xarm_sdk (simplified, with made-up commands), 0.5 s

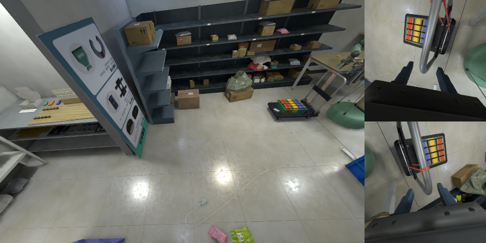R 519 -260 861, 40 0 -91, 91 0 40, 60. L 518 -60 862, 40 0 -91, -91 -1 -40, 60. Base. Camera 2674 1838 1937, 11 -68 -72, -99 -7 -9
right.set_servo_cartesian([519.2, -259.7, 860.9, 156.2, -0.1, 90.1])
right.set_gripper_position(460)
left.set_servo_cartesian([517.6, -59.7, 861.7, -156.1, -0.1, -89.7])
left.set_gripper_position(460)
base.move(0.0, 0.0, 0.0)

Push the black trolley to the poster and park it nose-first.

right.set_servo_cartesian([531.3, -260.7, 835.7, 156.2, -0.2, 91.1])
left.set_servo_cartesian([527.7, -59.9, 836.7, -156.1, 0.0, -89.2])
base.move(-0.1, -0.1, 0.0)
